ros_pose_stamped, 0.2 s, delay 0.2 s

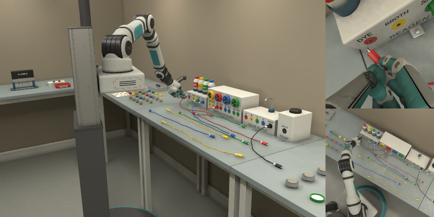R 558 548 54, 63 18 -76, -72 -26 -65, 19, tips 0 30 92, 10 -2 148, -4 -9 129, 7 -12 111, -8 -2 147. Base. Camera -124 -1477 578, 25 93 -27, 96 -27 -3
pose: {position: {x: 0.5579, y: 0.5481, z: 0.0543}, orientation: {x: -0.763, y: 0.546, z: -0.216, w: 0.271}}
gripper: {position: 0.0194}
thumb: {thumb_x: 0.0000, thumb_y: 0.0297, thumb_z: 0.0925}
index: {index_x: 0.0102, index_y: -0.0024, index_z: 0.1483}
middle: {middle_x: -0.0037, middle_y: -0.0086, middle_z: 0.1294}
ring: {ring_x: 0.0071, ring_y: -0.0121, ring_z: 0.1113}
little: {little_x: -0.0077, little_y: -0.0015, little_z: 0.1471}
base: {forward: 0.0000, left: 0.0000, turn_left: 0.000}

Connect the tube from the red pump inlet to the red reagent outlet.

pose: {position: {x: 0.5432, y: 0.5499, z: 0.0507}, orientation: {x: -0.847, y: 0.445, z: -0.146, w: 0.252}}
gripper: {position: 0.0243}
thumb: {thumb_x: 0.0000, thumb_y: 0.0278, thumb_z: 0.0979}
index: {index_x: 0.0060, index_y: -0.0020, index_z: 0.1464}
middle: {middle_x: -0.0085, middle_y: -0.0123, middle_z: 0.1224}
ring: {ring_x: 0.0106, ring_y: -0.0139, ring_z: 0.1045}
little: {little_x: -0.0030, little_y: -0.0018, little_z: 0.1447}
base: {forward: 0.0001, left: 0.0000, turn_left: 0.000}
